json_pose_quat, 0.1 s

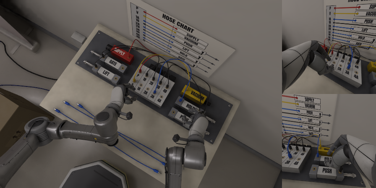R 752 -213 131, 27 44 -86, 96 -23 19, 10, tips 16 32 134, 17 69 135, 7 47 80, -11 43 71. L 713 43 132, 48 -37 -80, -71 -70 -10, 9, tips 16 -32 134, 17 -69 135, 7 -46 76, -11 -44 71. Base. Camera 529 -104 1087, 20 12 -97, 51 -86 0
{"right": {"position": [0.752, -0.213, 0.131], "rotation": [0.084, -0.741, -0.617, -0.253], "gripper": 0.010, "thumb": [0.016, 0.032, 0.134], "index": [0.017, 0.069, 0.135], "middle": [0.007, 0.047, 0.080], "ring": [-0.011, 0.043, 0.071]}, "left": {"position": [0.713, 0.043, 0.132], "rotation": [0.077, 0.869, -0.379, 0.309], "gripper": 0.009, "thumb": [0.016, -0.032, 0.134], "index": [0.017, -0.069, 0.135], "middle": [0.007, -0.046, 0.076], "ring": [-0.011, -0.044, 0.071]}, "base": [0.000, 0.000, 0.000]}

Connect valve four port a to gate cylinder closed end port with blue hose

{"right": {"position": [0.732, -0.221, 0.139], "rotation": [0.020, -0.722, -0.650, -0.235], "middle": [0.007, 0.048, 0.080], "ring": [-0.011, 0.043, 0.072]}, "left": {"position": [0.698, 0.060, 0.140], "rotation": [0.045, 0.873, -0.386, 0.295], "thumb": [0.015, -0.032, 0.134], "middle": [0.007, -0.046, 0.078]}}
